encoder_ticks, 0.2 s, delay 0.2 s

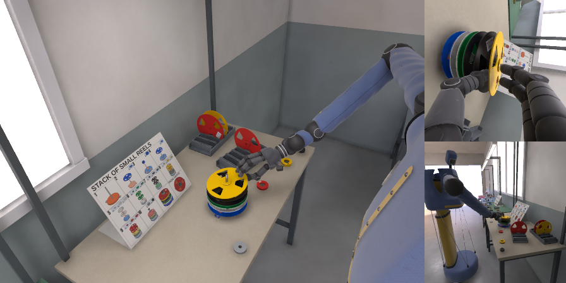R joints 75 77 -122 120 14 3 62, 648 -284 152, 59 71 -39, 25 29 92, 18, tips 0 -21 177, 15 19 178, -15 20 178. Torso joints 839. Base. Camera 208 611 1040, 45 -68 -58, -85 -52 -4
2906,2928,657,3416,2206,2087,2749,18,0,-21,177,15,19,178,-15,20,178,839,0,0,2048

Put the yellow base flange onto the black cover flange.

2953,2945,670,3441,2066,2034,2778,18,0,-22,176,15,20,177,-15,20,177,839,0,0,2048
